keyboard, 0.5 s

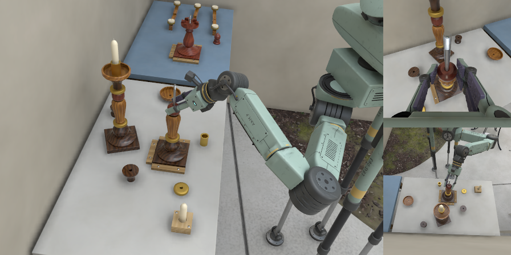R -2 743 935, -65 67 36, 48 0 88, 42. Camera 978, 5 66 75, 100 -7 0

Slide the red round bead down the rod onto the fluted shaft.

> f2 z20
